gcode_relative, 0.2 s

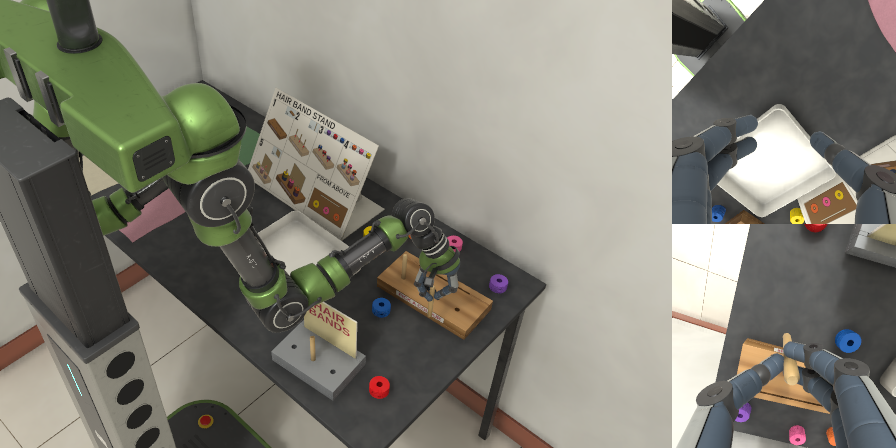R 541 -383 959, -1 1 -100, -43 90 1, 0, tips 0 -7 144, 12 8 146, -12 6 145. L 360 201 993, 0 0 -100, 71 71 0, 50, tips 0 34 145, 12 -33 146, -12 -33 146. Base. Camera -394 -983 2214, 52 51 -69, 70 -71 0

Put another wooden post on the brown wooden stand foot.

T1 G91 G1 X37.3 Y-4.4 Z-10.8
T2 G91 G1 X0.0 Y0.0 Z0.0 A0.0 B0.0 C0.0 S49.8
